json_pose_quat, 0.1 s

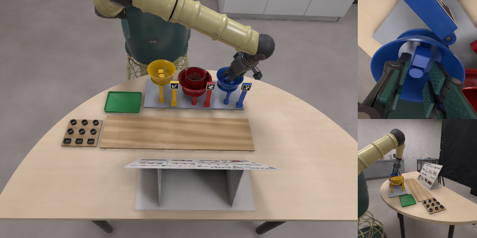R 459 356 138, -35 -20 -92, 48 -88 0, 29. Camera 1191 101 827, -58 3 -81, 0 100 4
{"arm": {"position": [0.459, 0.356, 0.138], "rotation": [0.052, 0.948, 0.244, -0.199], "gripper": 0.029}}

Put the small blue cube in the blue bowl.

{"arm": {"position": [0.451, 0.349, 0.174], "rotation": [0.041, 0.956, 0.246, -0.157]}}
